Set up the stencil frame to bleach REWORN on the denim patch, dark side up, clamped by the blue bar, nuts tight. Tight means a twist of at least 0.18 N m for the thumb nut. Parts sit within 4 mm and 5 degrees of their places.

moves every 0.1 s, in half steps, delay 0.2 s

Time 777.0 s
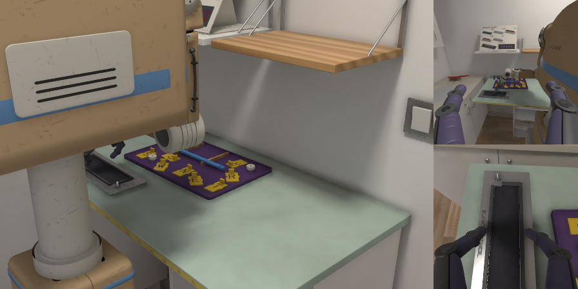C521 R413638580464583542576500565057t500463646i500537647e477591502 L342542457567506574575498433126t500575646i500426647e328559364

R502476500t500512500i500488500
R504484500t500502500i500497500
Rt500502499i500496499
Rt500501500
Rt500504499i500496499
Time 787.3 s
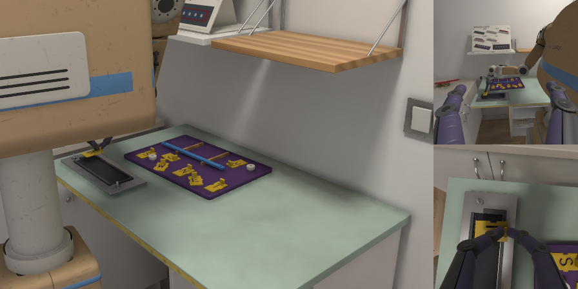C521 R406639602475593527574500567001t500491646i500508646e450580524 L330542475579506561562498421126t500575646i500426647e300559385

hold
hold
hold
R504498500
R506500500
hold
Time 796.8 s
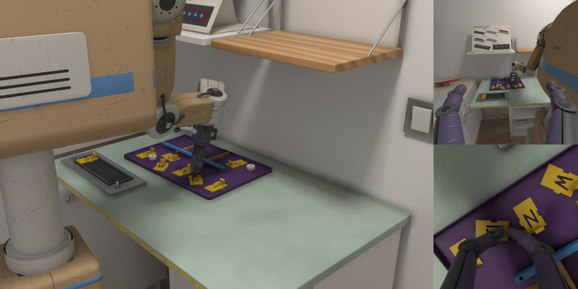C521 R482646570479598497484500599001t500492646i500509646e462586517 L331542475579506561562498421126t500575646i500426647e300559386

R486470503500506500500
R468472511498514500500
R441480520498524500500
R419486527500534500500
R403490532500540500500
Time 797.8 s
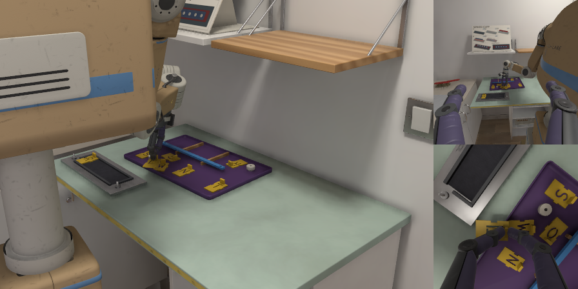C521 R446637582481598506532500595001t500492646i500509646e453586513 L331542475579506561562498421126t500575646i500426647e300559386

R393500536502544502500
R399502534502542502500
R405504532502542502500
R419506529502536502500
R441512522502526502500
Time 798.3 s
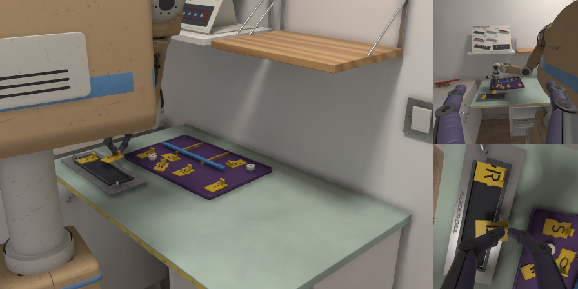C521 R419638591485598513566500575001t500492646i500509646e454583521 L331542475579506562562498421126t500575646i500426647e300559386

R465516515502516502500
R486512507502508502500
hold
hold
hold
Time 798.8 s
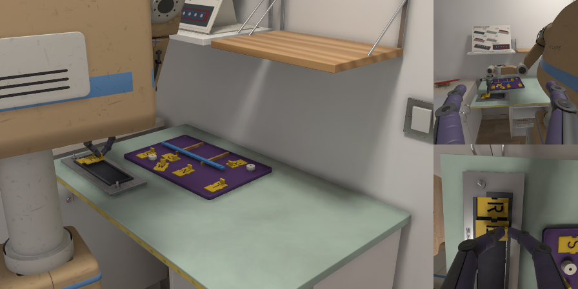C521 R409641595487598516576500565001t500492646i500509646e450579526 L331542475579506561562498421126t500575646i500426647e300559385

hold
hold
R500502498506500494500
R498506496510500488500
R500504496510500488500
R500502498506502492500
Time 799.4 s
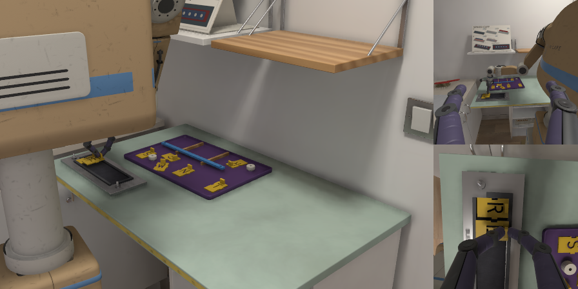C521 R409642595489598518576496565001t500492646i500509646e451579526 L331542475579506561562498421126t500575646i500426647e300559385

hold
hold
R504498498
hold
hold
R502498498
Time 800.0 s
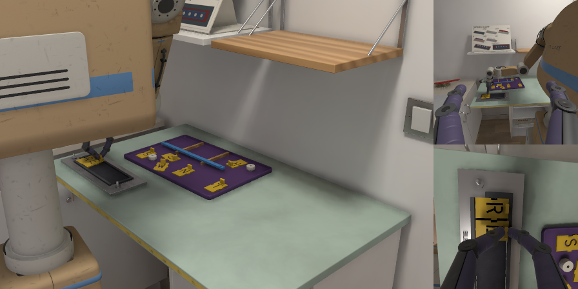C521 R409643595494597522576490564001t500492646i500509646e452580526 L331542475579506561562498421126t500575646i500426647e300559386

R500498498496500502500
R502500500490500504500
R504502502488500506500
R504504502488500506500
R504502502490500504500
R502500502
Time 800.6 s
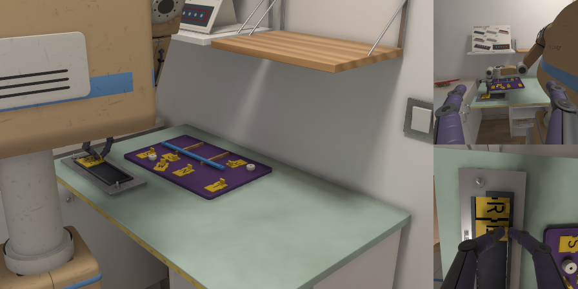C521 R409644595492598517576495564001t500492646i500509646e450578528 L331542475579506561562498421126t500575646i500426647e300559385

R500496504
R500496504
R500498504
hold
hold
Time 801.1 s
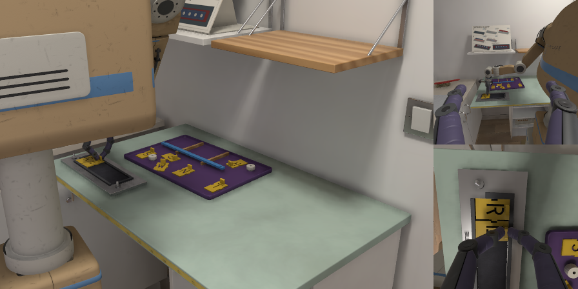C521 R408644596491599512576499565001t500492646i500509646e448576530 L331542475579506561562498421126t500575646i500426647e300559385

hold
R506496498
R508496494
hold
R504498498
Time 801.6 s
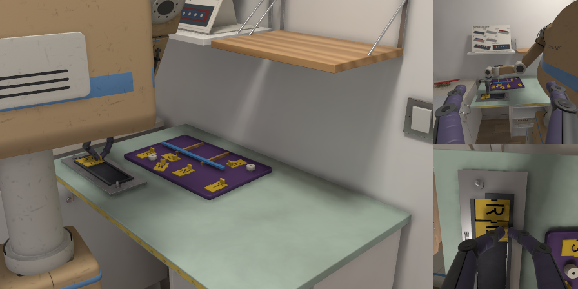C521 R408644596491599512576499565001t500492646i500509646e448576530 L331542475579506561562498421126t500575646i500426647e300559386

R502498500
R500498502
R498498502
hold
R500496500
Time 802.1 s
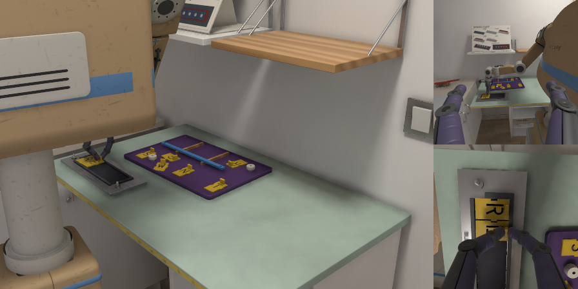C521 R408644596491599512576499565001t500492646i500509646e448576530 L331542475579506561562498421126t500575646i500426647e300559385

hold
hold
hold
Rt500504498i500493497
R504498498t500499500i500499500
Rt500498500i500502500
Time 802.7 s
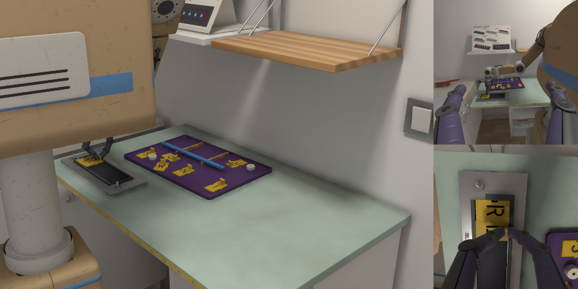C521 R408644596491599512576499565001t500492646i500509646e448576531 L331542475579506561562498421126t500575646i500426647e300559385

Rt500496500i500504500
Ri500504500
Rt500497500i500503500
Rt500498500
hold
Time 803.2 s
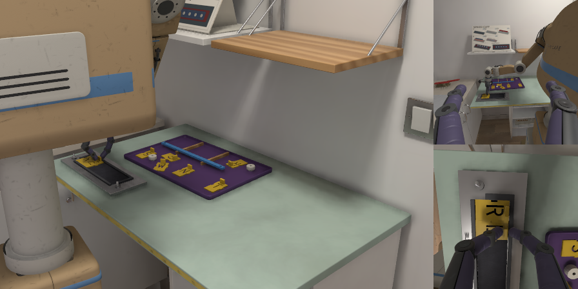C521 R408644596491599512576499565010t500487646i500513647e448576530 L331542475579506561562498421126t500575646i500426647e300559385

Rt500499500
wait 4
R504496498
hold
hold
hold
R504490500
R504484500
R502476498
R502470498t500498500i500502500
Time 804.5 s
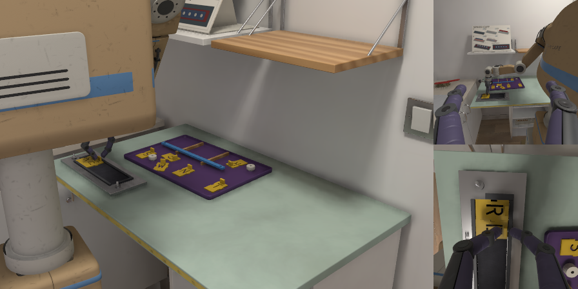C521 R408643596491599512576499565013t500485646i500514647e448576530 L331542475579506561562498421126t500575646i500426647e300559385

R502470498
R502474498i500502500
R504476498
R504476500
R502484498
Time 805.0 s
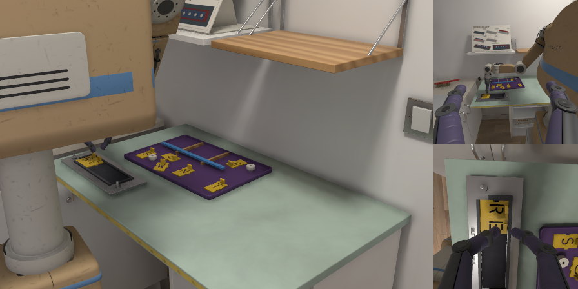C521 R408637596491599512576499565016t500483646i500516647e448576529 L331542475579506561562498421126t500575646i500426647e300559385

hold
hold
hold
B498498505
B491492519
R506496498 B483483537
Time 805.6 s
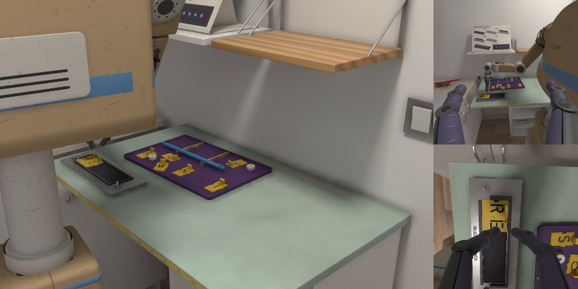C521 R408634596491599512576499565017t500483646i500516647e448576529 L331542475579506561562498421126t500575646i500426647e300559385

B479478548
B477477551
B481481541
B488488525
hold
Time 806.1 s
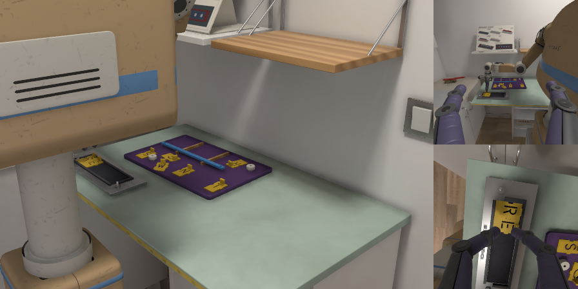C521 R401634591489599511566499575017t500483646i500516647e450576531 L342541460569507572572499431126t500575646i500426647e327559366

hold
hold
hold
R508496496
hold
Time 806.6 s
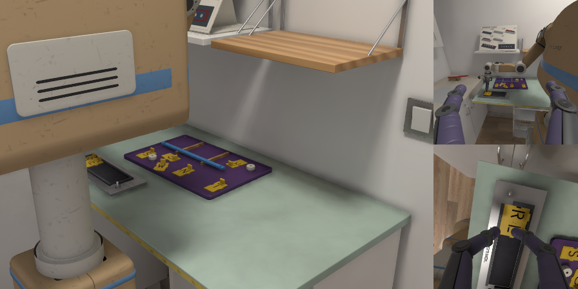C521 R398634590489599510564499577017t500483646i500516647e449576532 L342542458567506574574498433126t500575646i500426647e329559364

hold
hold
hold
hold
R526498499506496504500
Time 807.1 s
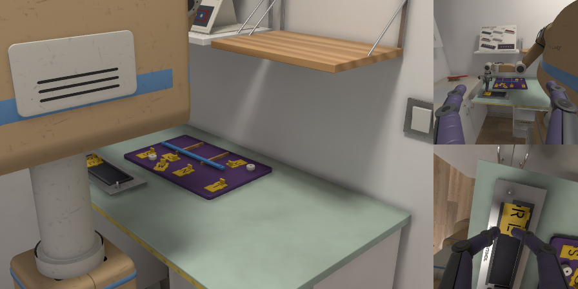C521 R399634590489599510564499577017t500483646i500516647e450576531 L343542458567506574574498433126t500575646i500426647e329559364

R554500502514490507500
R582500503520484511500
R604502506522478513500
R620502508519472515500
R628502511515468515500
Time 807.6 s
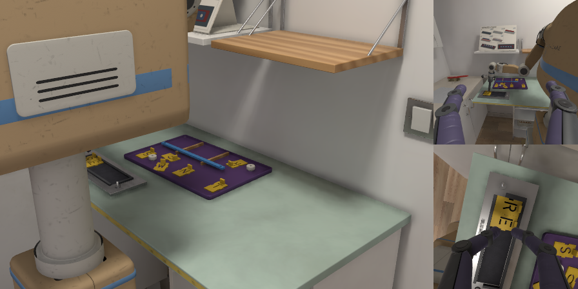C521 R408634590483597518559495581017t500483646i500516647e457583525 L343542458567506574574498433126t500575646i500426647e329559364

R626506511509468514500
R622510509505468514500
R614514506497468516500e456468558
R602514504493470518500e493470582
R582516505491474516500
